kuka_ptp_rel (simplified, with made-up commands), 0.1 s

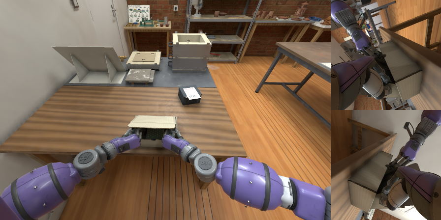R joints 74 31 -94 103 -47 -28 20, 506 71 835, 95 19 -26, -20 98 0, 0, tips 16 27 124, 21 42 122, 4 41 122, -10 43 56. L joints 8 50 -18 116 -52 -5 9, 473 231 835, 95 20 -26, -20 98 0, 0, tips 15 -29 124, 23 -44 124, 5 -43 123, -10 -43 56. Torso joints 424. Base. Head 14 45. Camera 168 19 1309, 69 17 -71, 23 -97 0

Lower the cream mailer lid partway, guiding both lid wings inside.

R: PTP_REL {A1 0.01, A2 0.17, A3 -0.12, A4 0.39, A5 0.12, A6 -0.23, A7 -0.18}
R: SET_thumb({thumb_x -0.1, thumb_y -2.3, thumb_z 0.1})
R: SET_index({index_x 1.1, index_y 0.9, index_z -0.1})
R: SET_middle({middle_x 0.3, middle_y 1.0, middle_z 0.9})
L: GRIP(0.1)
